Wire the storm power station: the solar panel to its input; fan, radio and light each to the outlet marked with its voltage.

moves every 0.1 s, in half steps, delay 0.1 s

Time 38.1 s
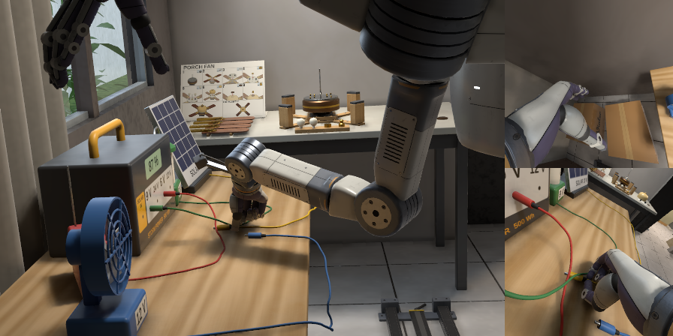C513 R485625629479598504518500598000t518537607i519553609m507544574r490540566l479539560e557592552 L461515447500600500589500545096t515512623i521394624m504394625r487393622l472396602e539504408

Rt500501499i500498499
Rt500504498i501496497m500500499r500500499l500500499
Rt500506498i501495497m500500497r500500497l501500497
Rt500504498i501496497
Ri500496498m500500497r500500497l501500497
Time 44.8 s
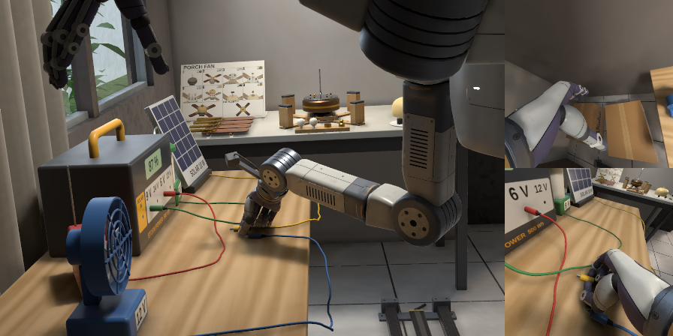C513 R487626624454589503506500600002t518534606i518558608m506544570r490540562l479540557e572595545 L461515447500600500589500545096t515512623i521394624m504394625r487393622l472396602e539504408

Rm500500497r500501498l500500498
Rr500501498l500501498
Rt500502499i501496498
R500492500t500505498i501494497m500501498r500501498l500501499
R500480500t500506497i501493496m500500497l500501498
R498460501t500507497i501493496r500501498
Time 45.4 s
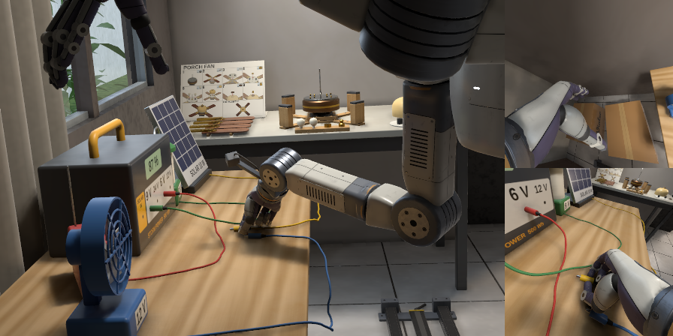C513 R487625624455589503506500600001t518534606i518557608m506544567r490541559l478541554e572595545 L461515447500600500589500545096t515512623i521394624m504394625r487393622l472396602e539504408

R497446500m500501497r499501498l500501498e498496517
R492428493t501507497
R483420485500502497500r500501498
R463434465499506496500
R443458445499506496500t501508496i501492496r500501499
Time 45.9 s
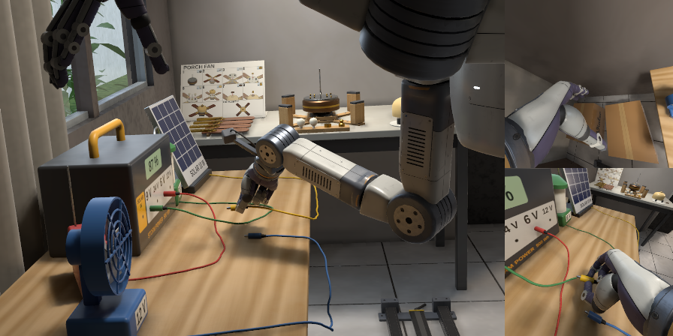C513 R485609622455589504507500600001t517534606i519557608m506545563r490543556l478542552e567594548 L461515447500600500589500545096t515512623i521394624m504394625r487393622l472396602e539504408

R429480433500506497500
R425494431500506497500t501507497i501493497l500500499e443498468
R423504433499506498500e443496471
R424506440499506498500e441492472
R422508454499506498500e437488480
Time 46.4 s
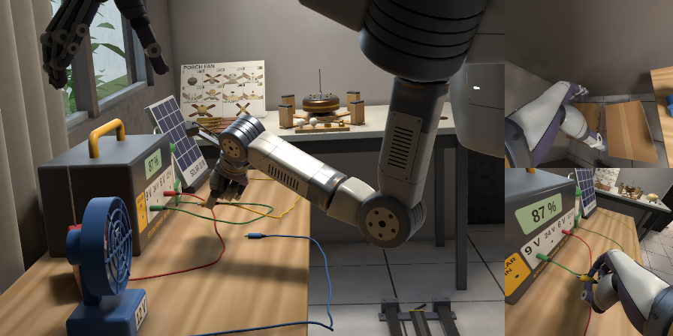C513 R468606606458590506513500599001t517534606i518557608m506545563r490543556l478542551e552594540 L461516447500600500589500545096t515512623i521394624m504394625r487393622l472396602e539504408

R424510470500504497500e443484501
R436512489e454484515
R450510500e464486515
R468508504e474490509
R480504503
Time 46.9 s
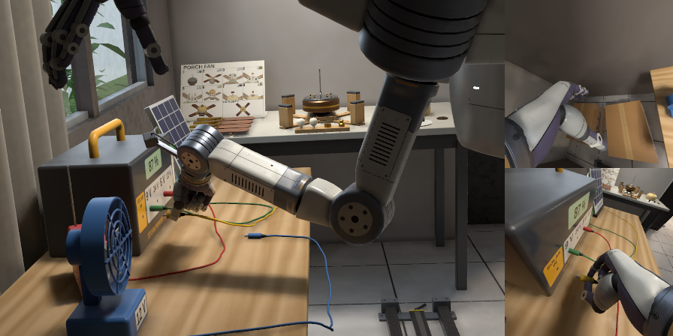C513 R453608601459591507515500599001t517534606i518557608m506545563r490543556l478542551e541590541 L461515447500600500589500545096t515512623i521394624m504394625r487393622l472396602e539504408

hold
hold
hold
hold
hold
R490498503498502501500
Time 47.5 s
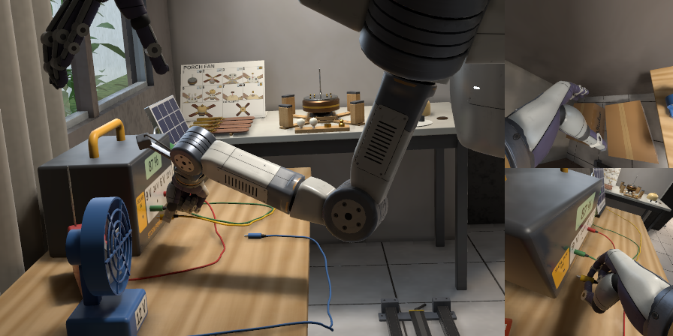C513 R451609601459591507515500599001t517534606i518557608m506545563r490543556l478542551e540590541 L461515447500600500589500545096t515512623i521394624m504394625r487393622l472396602e539504408

R478498507500502503500
R470498507
R474500505
R480498503
R487498503
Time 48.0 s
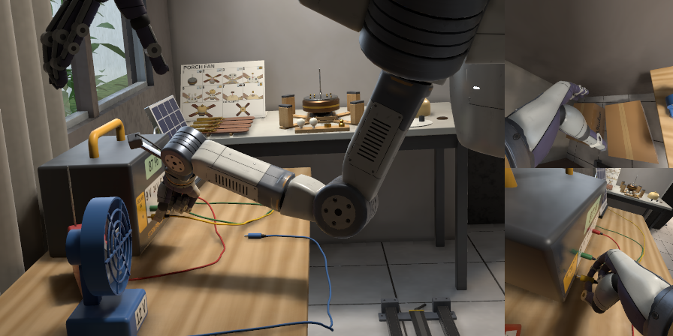C513 R445608602458590507516500599001t517534606i518557608m506545563r490543556l478542551e535588542 L461516447500600500589500545096t515512623i521394624m504394625r487393622l472396602e539504408

R491500502
R491500502
R488500501
R489500499
R490500497
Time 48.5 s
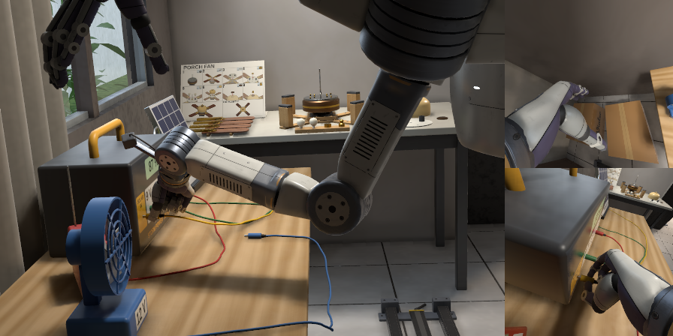C513 R443608603458590507516500599001t517534606i518557608m506545563r490543556l478542551e533587542 L461515447500600500589500545096t515512623i521394624m504394625r487393622l472396602e539504408

R490500497t502508496i502491495
R490500497t502510495i502490494
Rt502511495i502488493
Rt503513494i503487493
Rt503514493i502485491
